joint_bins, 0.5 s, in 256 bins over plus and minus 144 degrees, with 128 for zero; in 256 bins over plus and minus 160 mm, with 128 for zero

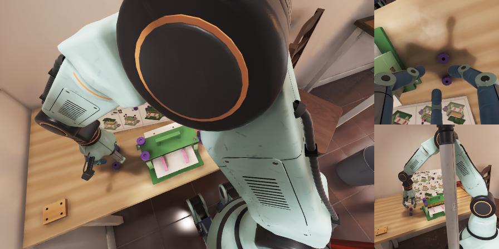R joints -46 21 105 -11 46 13, 311 341 98, 0 0 -100, 76 64 0, 43, tips 0 -29 147, 25 15 147, -26 15 146. Torso joints 189. Base. Head -22 60. Camera 39 185 642, 46 -19 -87, -37 -93 0

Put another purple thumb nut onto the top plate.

127 133 127 127 124 109 76 128 128 128 128 128 128 128 128 128 128 128 128 128 128 128
